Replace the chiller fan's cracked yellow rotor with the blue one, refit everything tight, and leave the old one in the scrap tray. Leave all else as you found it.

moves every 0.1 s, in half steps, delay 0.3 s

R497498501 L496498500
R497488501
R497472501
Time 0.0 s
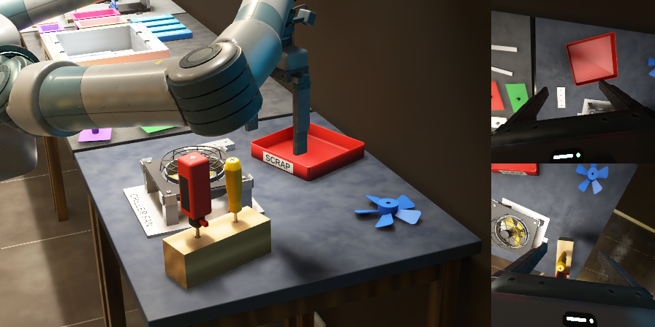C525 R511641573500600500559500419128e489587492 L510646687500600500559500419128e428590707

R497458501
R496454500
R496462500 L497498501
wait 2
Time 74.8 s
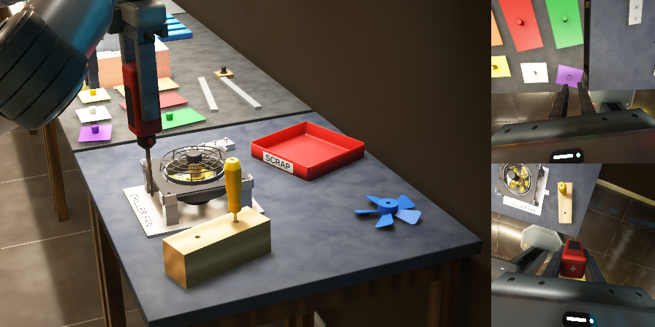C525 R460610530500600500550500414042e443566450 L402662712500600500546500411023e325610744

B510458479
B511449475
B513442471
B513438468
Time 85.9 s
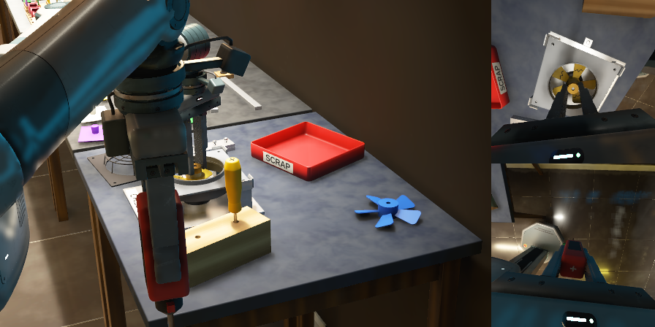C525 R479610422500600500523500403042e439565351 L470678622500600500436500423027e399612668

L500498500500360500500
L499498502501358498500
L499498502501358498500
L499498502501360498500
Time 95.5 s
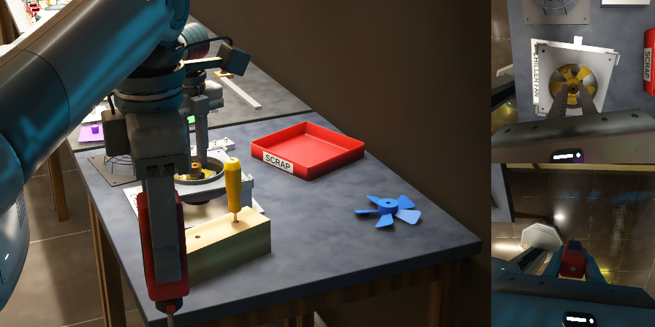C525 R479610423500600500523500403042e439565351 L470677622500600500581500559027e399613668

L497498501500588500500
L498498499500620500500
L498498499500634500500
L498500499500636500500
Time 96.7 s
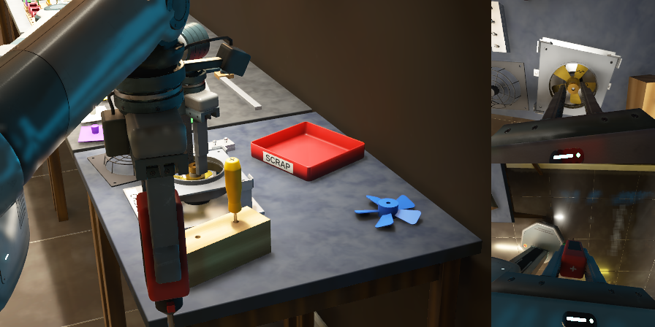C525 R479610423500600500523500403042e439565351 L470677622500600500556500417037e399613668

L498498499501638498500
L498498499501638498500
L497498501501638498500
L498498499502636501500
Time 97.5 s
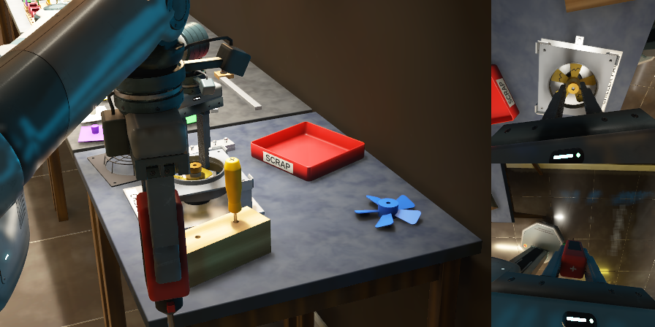C525 R479610423500600500523500403042e439565351 L470677622500600500415500447037e398613668

L498498499500638500500
L498498499500638500500
L498498499500638500500
L498498499500638500500
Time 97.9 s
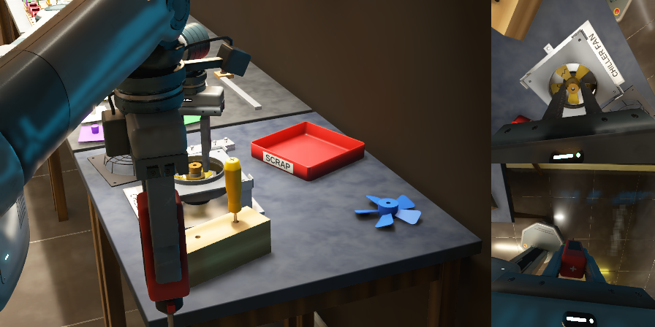C525 R479610423500600500523500403042e439566351 L470677622500600500403500524037e399613668

L498498499500638500500
L498498499500638500500
L497498501500630500500
L497498501500592500500
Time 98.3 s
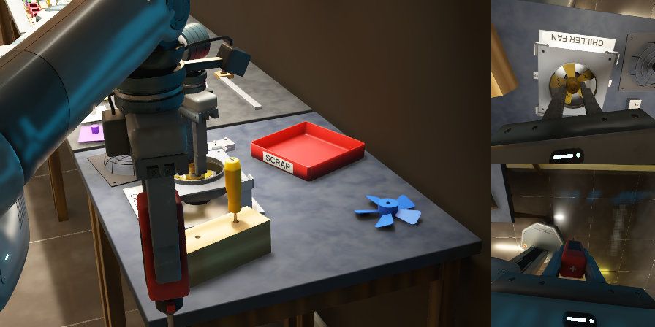C525 R479610423500600500523500403042e439565351 L470677622500600500450500587037e399614668

L497498501500550500500
hold
L498498499498504499464
hold
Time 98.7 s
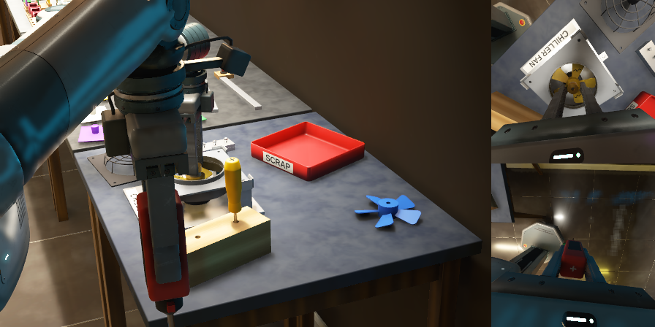C525 R479610423500600500523500403042e439565351 L470677622500600500522500598037e399614668

hold
hold
hold
hold
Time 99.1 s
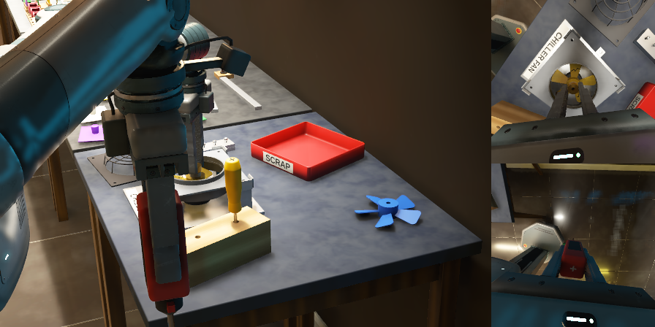C525 R479610422500600500523500403042e439565351 L470677622500600500530500596026e399614668

L500498500500454500500
L500498500500410500500
L500498500500374500500
L500498500500366500500
L499498502501362498500
L499498502501362498500
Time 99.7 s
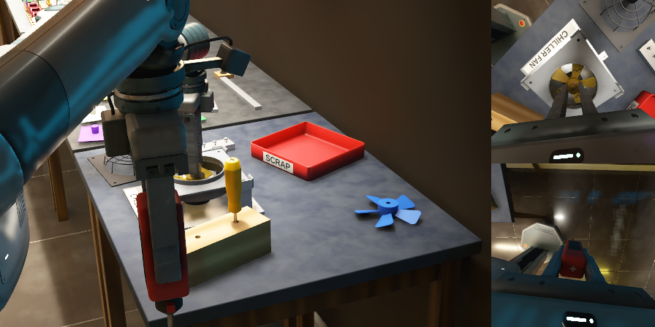C525 R479610422500600500523500403042e439566351 L470677622500600500509500600026e399614668

L499498502501360498500
L499498502500360500500
L499498502500362500500
L499498502500362500500
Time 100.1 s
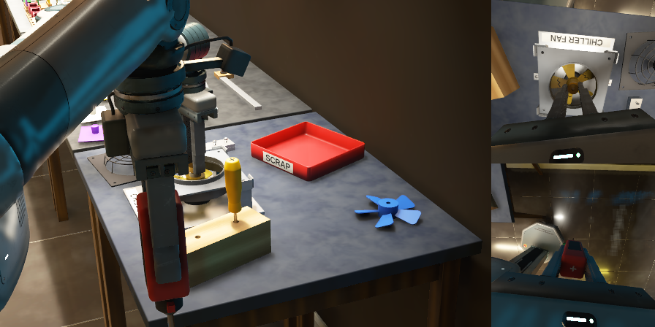C525 R479610422500600500523500403042e439565351 L470677622500600500436500577026e399614668

L499498502500362500500
L499498502500360500500
L499498502500360500500
L499498502500362500500
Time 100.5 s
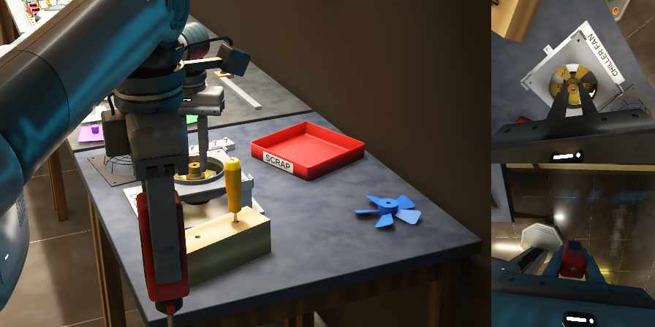C525 R479610422500600500523500403042e439565351 L470677622500600500400500507026e399614668

L497498501500362500500
L497498501500362500500
L497498501500360500500
L497498501500362500500
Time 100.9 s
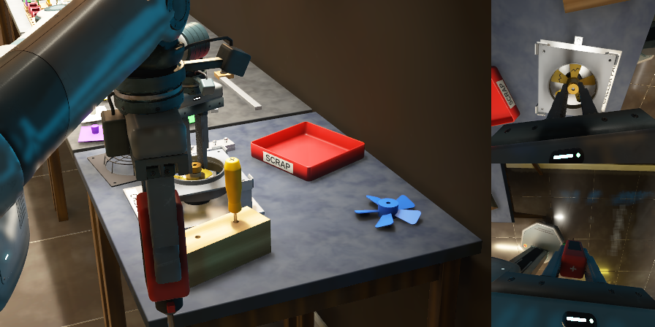C525 R479610422500600500523500403042e439565351 L470677622500600500426500433026e399614668

L497498501500362500500
L497498501500362500500
L497498501500362500500
L497498501500362500500
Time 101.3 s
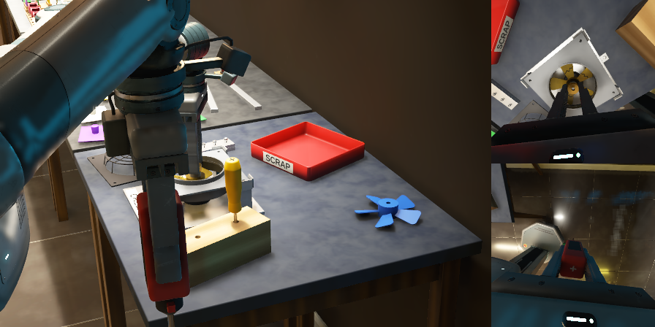C525 R479610422500600500523500403042e439565351 L470677622500600500498500400026e399614668

L497498501500362500500
L497498501500362500500
L498498499500362500500
L498498499500362500500
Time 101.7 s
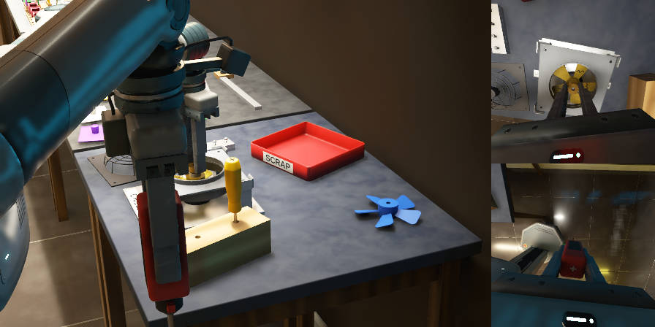C525 R479610422500600500523500403042e439565351 L470677622500600500570500429026e399614668

L498498499500362500500
L498498499500370500500
L498498499500406500500
hold
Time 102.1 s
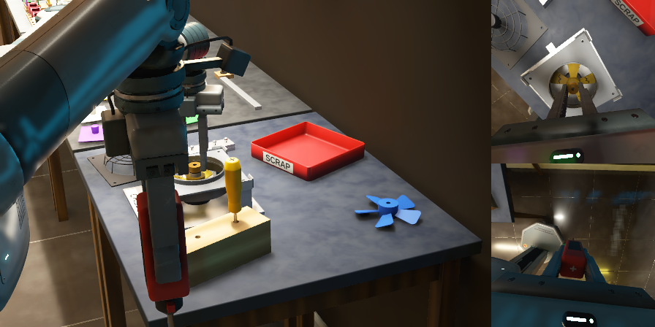C525 R479610423500600500523500403042e439566351 L470677622500600500600500502026e399614668

hold
hold
hold
L498498499500500500510
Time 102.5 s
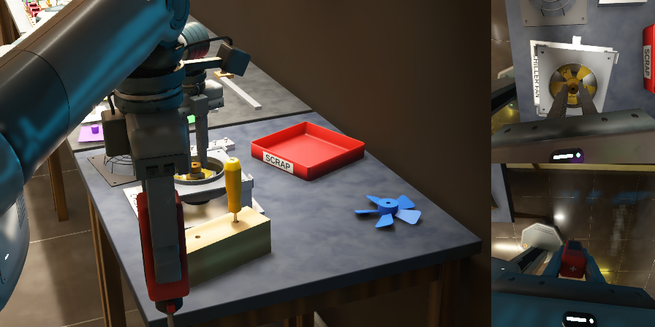C525 R479610423500600500523500403042e439566351 L470677622500600500582500558026e399614668

hold
hold
hold
L497500501500508500500
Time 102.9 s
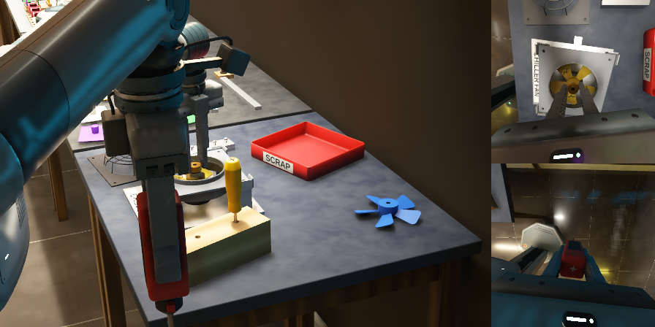C525 R479610423500600500523500403042e439565351 L470677622500600500581500559036e399614668

L497500501500544500500
L497500501500588500500
L498498499500620500500
L498498499500632500500
L498498499500636500500
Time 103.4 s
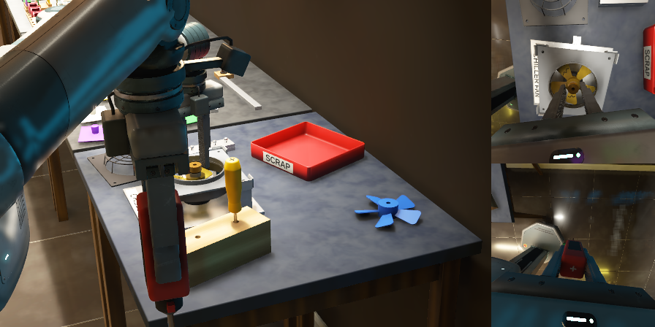C525 R479610423500600500523500403042e439565351 L470677622500600500585500553036e399614668

L498498499500638500500
L497498501500638500500
L497498501500638500500
L497498501500638500500
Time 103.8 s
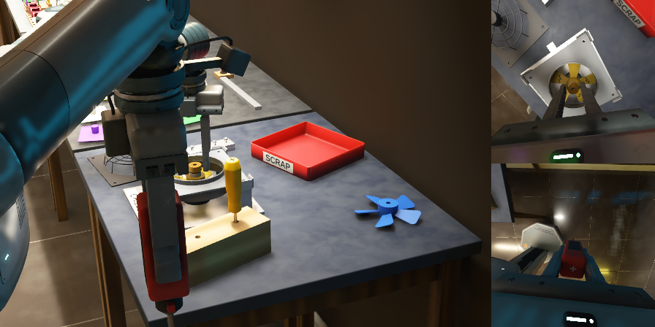C525 R479610423500600500523500403042e439565351 L470677622500600500599500484036e399614668

L498498499500638500500
L498498499500638500500
L498498499500638500500
L498498499500638500500
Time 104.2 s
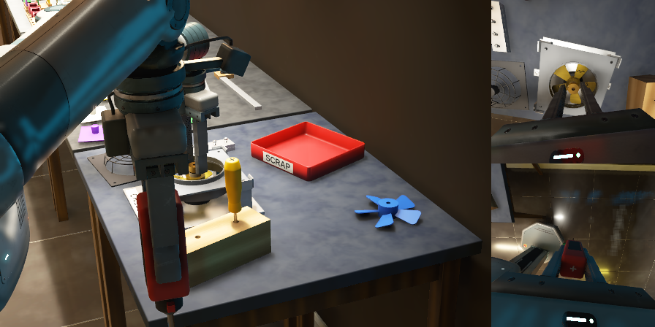C525 R479610423500600500523500403042e439565351 L470677622500600500557500418036e399614668

L498498499500636500500
L497498501501636498500
L499498502501638498500
L497498501501638498500
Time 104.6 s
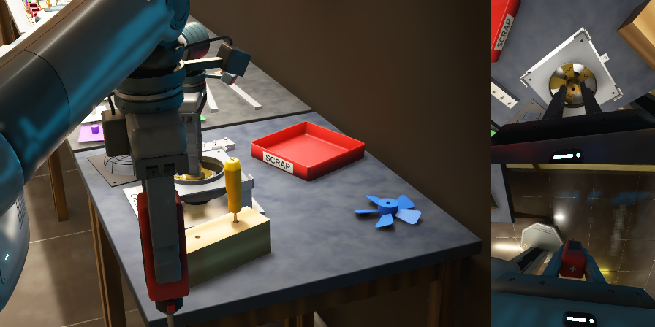C525 R479610423500600500523500403042e439566351 L470677622500600500480500402036e399614668

L498498499502638501500
L498498499502638501500
L498500499500638500500
L498500499500638500500
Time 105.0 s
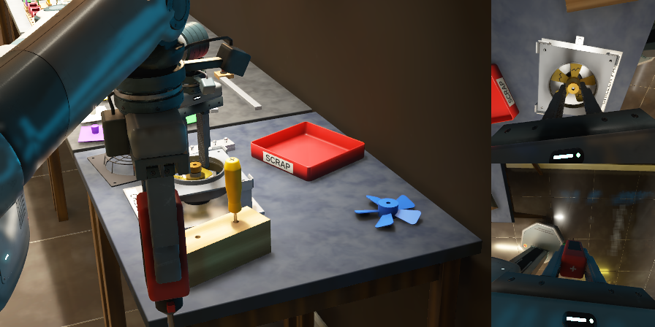C525 R479610423500600500523500403042e439566351 L470677622500600500415500447036e398614668

L498498499500636500500
L498498499500636500500
L498498499500638500500
L498498499500638500500
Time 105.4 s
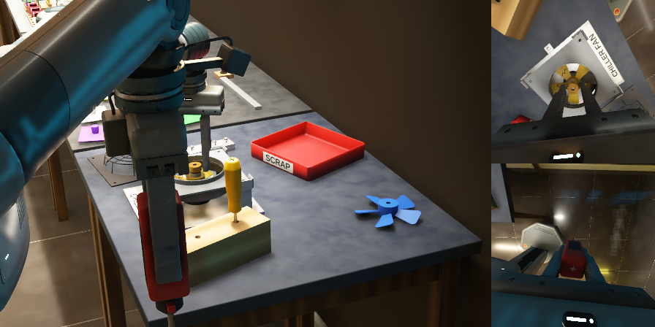C525 R479610423500600500523500403042e439565351 L470677622500600500403500524036e399614668

L498498499500638500500
L497498501500638500500
L499498502500630500500
L499498502500592500500
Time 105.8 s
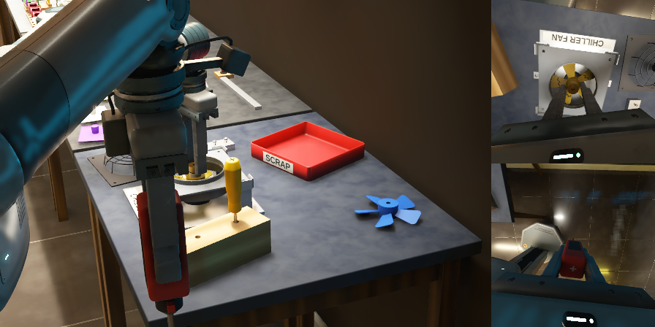C525 R479610423500600500523500403042e439565351 L470677622500600500450500587036e399615668

L498498499498550499500
hold
L498498499500504500464
hold
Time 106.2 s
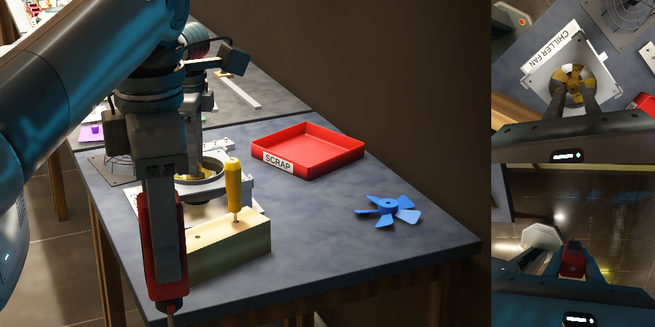C525 R479610423500600500523500403042e439565351 L470677622500600501521500598036e399615668

hold
hold
hold
hold
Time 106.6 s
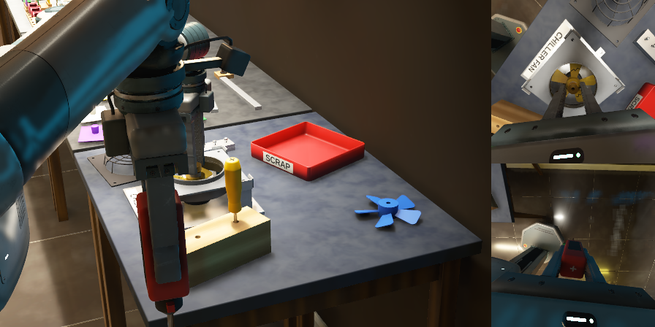C525 R479610422500600500523500403042e439565351 L470677622500600500529500596036e399614668

hold
hold
L497498501500456500500
L497498501500412500500
L497498501501376498500
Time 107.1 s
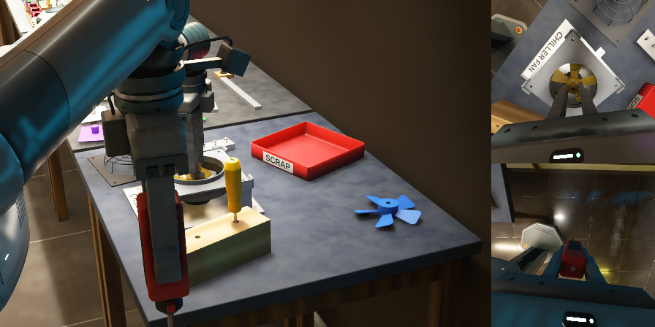C525 R479610422500600500523500403042e439565351 L470677622500600500529500596027e399615668

L497498501501366498500
L497498501500364500500
L497498501500364500500
L497498501500364500500
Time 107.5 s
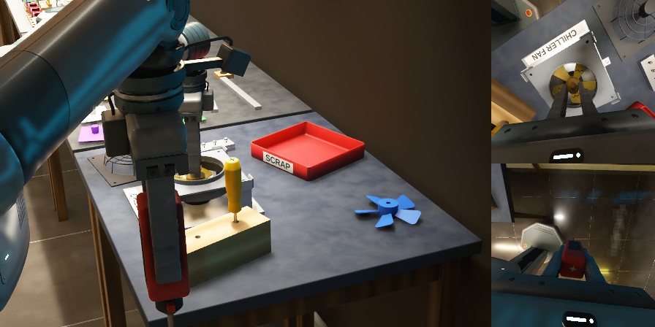C525 R479610422500600500523500403042e439565351 L470677622500600500490500599027e399615668

L497498501500364500500
L498498499500364500500
L498496499500364500500
L498496499500364500500
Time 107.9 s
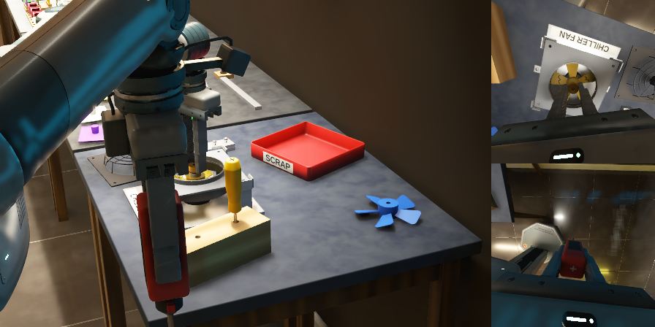C525 R479610422500600500523500403042e439565351 L470677622500600500422500563027e399614668

L498496499500364500500
L498496499501364498500
L498496499501364498500
L498496499500364500500
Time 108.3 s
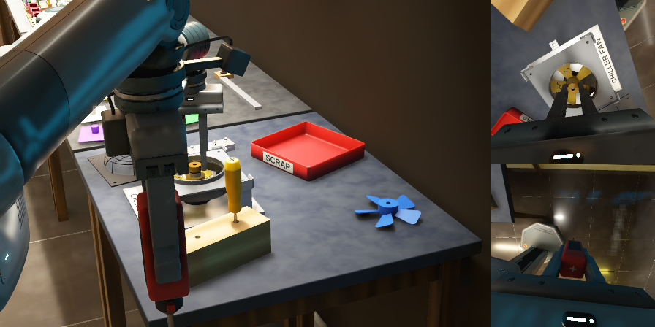C525 R479610423500600500523500403042e439566351 L470677622500600500401500488027e399614668

L498496499500364500500
L500496500500362500500
L500496500500362500500
L500496500500364500500
